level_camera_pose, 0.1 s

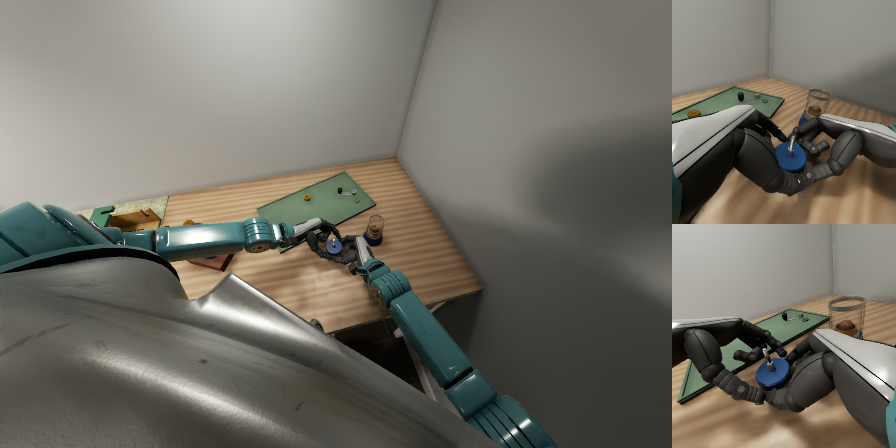R 1 590 335, -77 58 28, 35 0 94, 21, tips 16 22 124, 16 70 125, 6 45 63. L -10 570 338, 68 69 -26, -35 -1 -94, 41, tips 16 -9 124, 15 -85 125, 7 -44 73. Base. Head 30 54. Camera 605, 0 81 59, 100 0 0
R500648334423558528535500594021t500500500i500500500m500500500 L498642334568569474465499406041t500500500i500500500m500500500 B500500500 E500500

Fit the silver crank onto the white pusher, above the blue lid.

R500648334423558528535500594006t501524494i502477493 L497642335568569474465499406039t500498500i500502500m500500501
